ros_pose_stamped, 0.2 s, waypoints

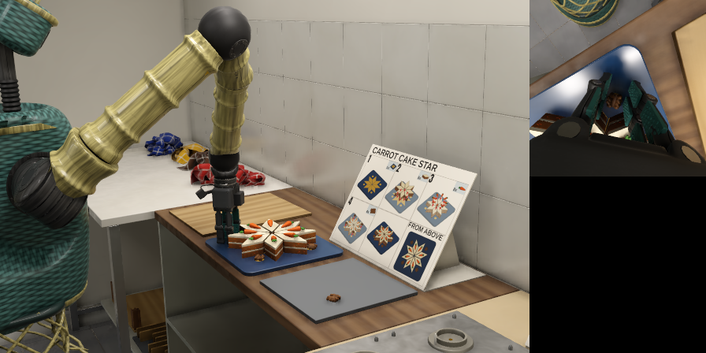R 578 -77 32, 1 0 -100, 76 65 1, 31. Base. Camera -271 -1744 677, 49 84 -25, 86 -51 -4
pose: {position: {x: 0.5779, y: -0.0774, z: 0.0320}, orientation: {x: 0.417, y: 0.909, z: 0.003, w: 0.002}}
gripper: {position: 0.0313}
base: {forward: 0.0000, left: 0.0000, turn_left: 0.000}

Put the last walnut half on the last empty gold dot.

pose: {position: {x: 0.5776, y: -0.0769, z: 0.0397}, orientation: {x: 0.417, y: 0.909, z: 0.003, w: 0.002}}
base: {forward: 0.0001, left: 0.0000, turn_left: 0.000}
